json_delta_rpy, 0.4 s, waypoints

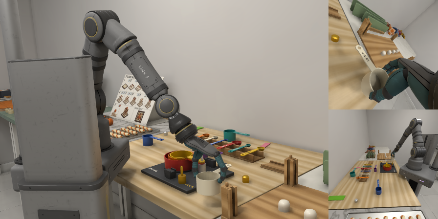R -120 -396 88, 0 0 -100, -35 -94 0, 60, tips 13 3 105, 18 76 105, 3 75 105. Base. Camera -988 -429 444, 97 16 -19, 15 -99 -6

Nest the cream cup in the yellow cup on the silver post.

{"arm": {"position": {"x": 7.4, "y": 2.0, "z": 23.4}, "rotation": {"roll": 0.0, "pitch": -0.1, "yaw": -2.0}, "grip": 0.55, "thumb": {"thumb_x": 0.8, "thumb_y": 14.1, "thumb_z": -0.1}, "index": {"index_x": -0.3, "index_y": -8.4, "index_z": 0.1}, "middle": {"middle_x": 0.2, "middle_y": -5.3, "middle_z": -0.2}}, "base": {"forward": 0.1, "left": -0.1, "turn_left": 0.0}}
